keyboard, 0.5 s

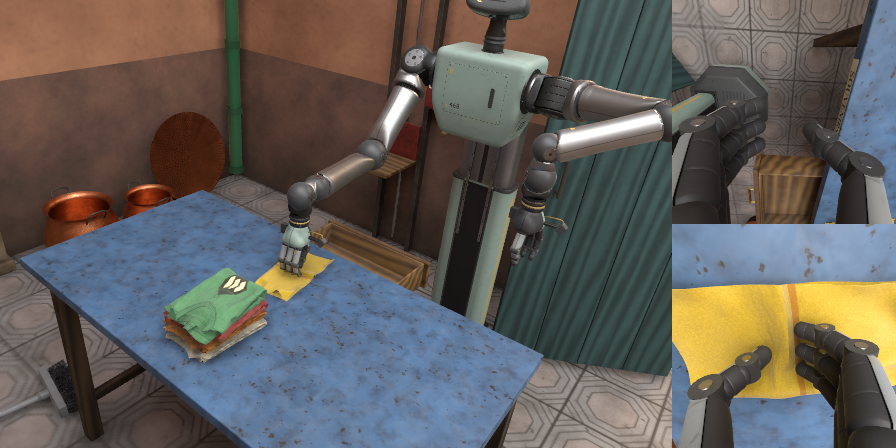R -64 897 1342, -3 100 -3, -48 -4 -88, 22, tips 0 -21 144, 23 19 146, 0 19 147, -23 18 146. L 548 753 1238, 1 100 0, -65 1 -76, 36, tips 0 28 145, 23 -26 146, 0 -26 147, -23 -26 146. Base. Camera 1716, 3 48 87, 100 -6 0

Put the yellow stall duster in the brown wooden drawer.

R> a1 r14 s1 z11 thumb 0 -4 1 index 0 7 0 middle 0 7 0 ring 0 7 0 L> x1
